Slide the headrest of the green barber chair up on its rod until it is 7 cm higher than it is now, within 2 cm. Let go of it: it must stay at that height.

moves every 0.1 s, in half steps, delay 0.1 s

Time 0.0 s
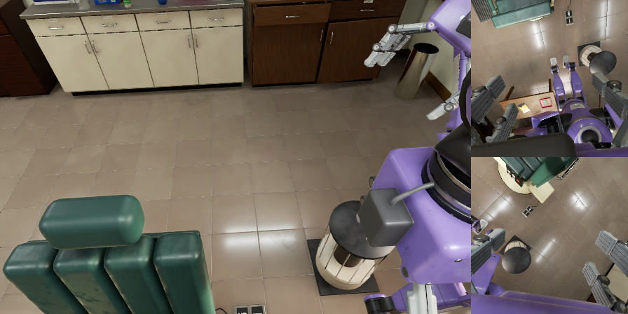C547 R572578364457590503448472581128e633570423 L538581280500600500494500600128e587560225

hold
R493510507496502503500
R480524517493506505500
R466540529489510506500
R453554537485514508500
R443562541481516511500
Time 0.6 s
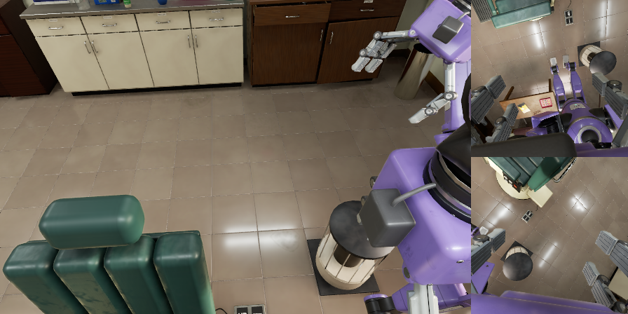C547 R566585368453588500454475585128e630576428 L538581280500600500494500600128e587560225

R435566540480516513500
R426564533480516513500
R421562528480518513500
R416558521480518513500
R411556515480518513500
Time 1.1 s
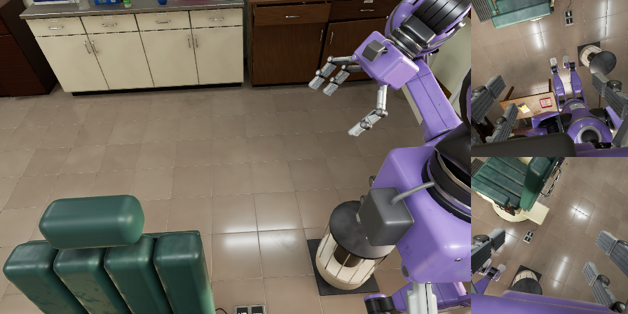C547 R547602377442581491470489595128e611603442 L538581280500600500494500600128e587560225

R408550508480518513500
R405544500480520513500
R404538494480520513500
R403534486480518513500
R414526482484514513500e516464498
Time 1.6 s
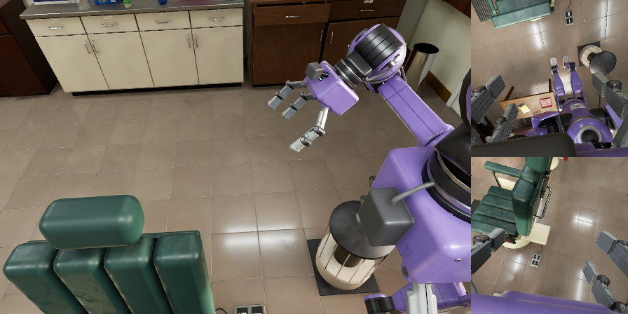C547 R521615378432572487487506599128e601619444 L538581280500600500494500600128e587560225

R435514485491508509500e516454496
R452506487495504505500e485484492
R454506487495504505500e452524489
R439510483
R419516474
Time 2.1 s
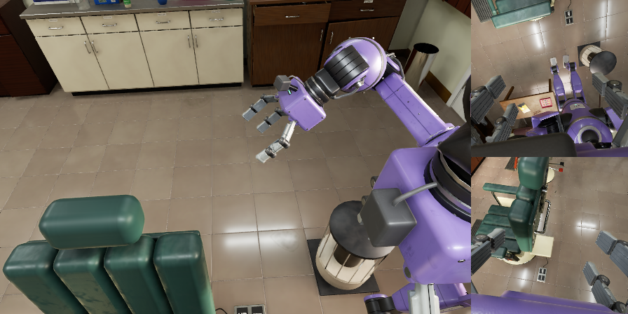C547 R504619373427567486494514599128e597615442 L538581280500600500494500600128e587560225

R408514463
R405514458
R406510455
R406510453
R406508453
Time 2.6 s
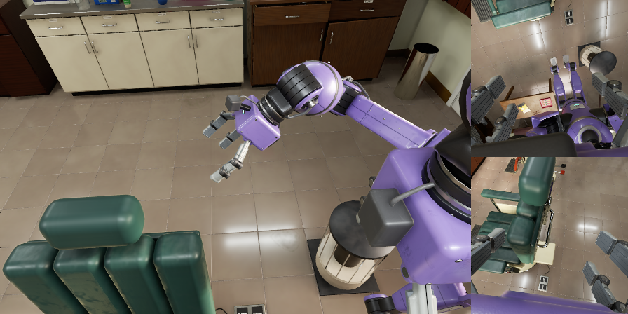C547 R479623362427567486493514599128e570627428 L538581280500600500494500600128e587560225

R408510453
R408512453
R408514453
R413516458
R422520467
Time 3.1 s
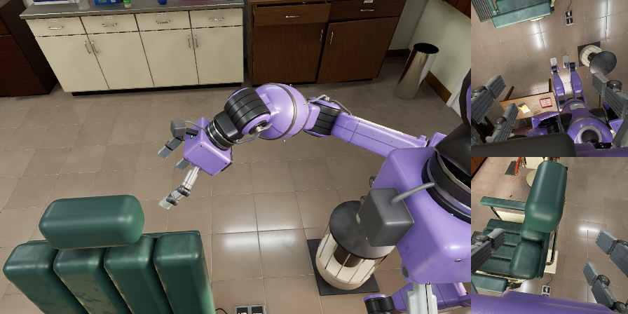C547 R454626348427567486493513599128e552630408 L538581280500600500494500600128e587560225

R436524477
R454524487
R471518496
R486508502
hold
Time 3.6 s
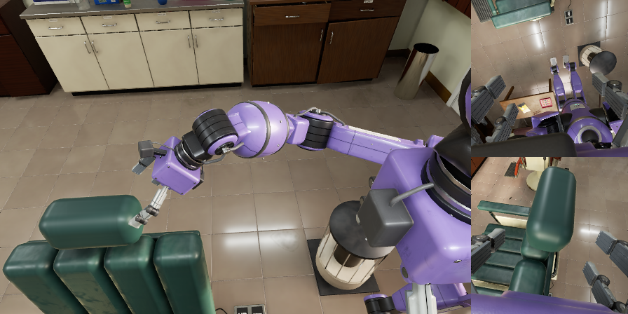C547 R440632342427567486493513599128e545631395 L538581280500600500494500600128e587560225

hold
hold
hold
hold
R501500504
hold
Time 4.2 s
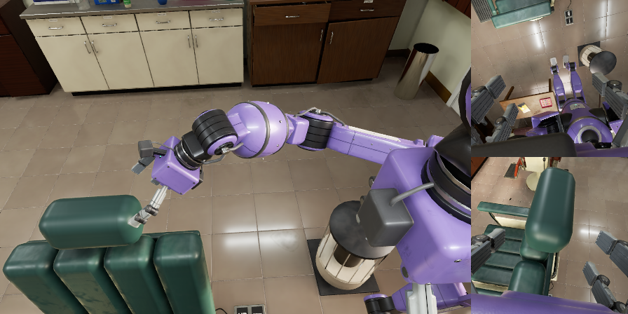C547 R440632343426566486494513599128e545631395 L538581280500600500494500600128e587560225

hold
hold
R487514496
R475528494
R464540489
R460544488498502500500
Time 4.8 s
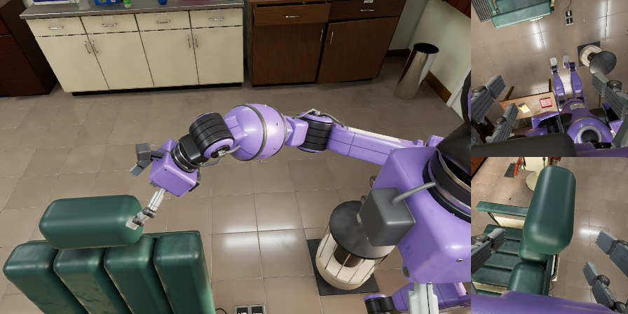C547 R438635343426566486494513599128e544632394 L538581280500600500494500600128e587560225

R462540489
R469530493
R479520495
R485514496
hold
